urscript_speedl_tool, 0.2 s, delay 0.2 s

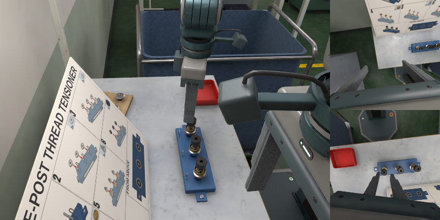R 73 449 511, 0 100 0, -17 0 -99, 38. L 137 310 142, 0 100 0, -10 0 99, 128. Base. Camera 555, 2 66 75, 100 -2 0

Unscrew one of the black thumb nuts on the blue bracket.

speedl(in_tool([-0.003, -0.001, 0.029, 0.00, 0.00, 0.00]), a=5) # right
rq_move(180) # right
speedl(in_tool([0.000, 0.000, 0.000, 0.00, 0.00, 0.00]), a=5) # left
rq_move(0) # left
set_base([0.000, 0.000, 0.00])
